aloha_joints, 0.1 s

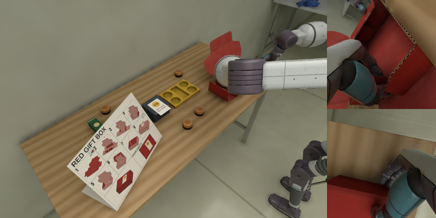R joints 64 53 -66 119 57 -70 173, 611 -118 845, 37 74 -55, -16 -54 -83, 56, tips 21 21 153, 30 97 155, 6 99 155. L joints 107 45 -120 101 86 -16 -42, 697 108 810, 38 1 -93, -2 100 0, 1, tips 23 -49 151, 27 -74 154, 7 -68 152. Torso joints 496. Base. Camera 188 1099 1697, 52 -46 -72, -69 -72 -4
[1.862, 0.782, -2.096, 1.760, 1.499, -0.281, -0.729, 0.01, 0.023, -0.049, 0.151, 0.027, -0.074, 0.154, 0.007, -0.068, 0.152, 1.112, 0.931, -1.144, 2.070, 1.003, -1.216, 3.012, 0.47, 0.021, 0.021, 0.153, 0.030, 0.097, 0.155, 0.006, 0.099, 0.155, 0.496, 0.000, 0.000, 0.000]

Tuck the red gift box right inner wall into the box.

[1.860, 0.780, -2.096, 1.758, 1.502, -0.280, -0.733, 0.02, 0.023, -0.050, 0.150, 0.027, -0.074, 0.154, 0.007, -0.069, 0.152, 1.109, 0.929, -1.145, 2.066, 1.002, -1.214, 3.014, 0.34, 0.022, 0.026, 0.153, 0.030, 0.096, 0.154, 0.006, 0.094, 0.154, 0.496, 0.000, 0.000, 0.000]
